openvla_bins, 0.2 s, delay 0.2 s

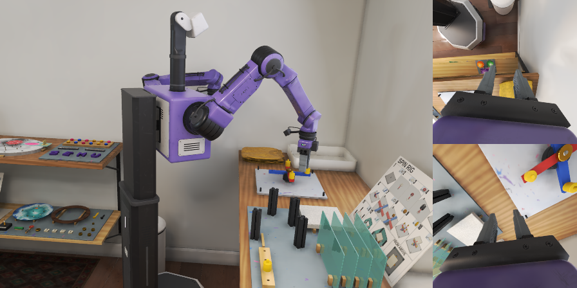R 360 95 1530, -4 96 29, 44 -24 86, 36. L -21 -142 1984, -4 96 29, 31 -26 91, 40. Base. Camera 666, 5 -96 -29

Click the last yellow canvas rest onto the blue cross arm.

120 138 92 128 126 128 98 128 128 128 128 128 128 109 128 128 128
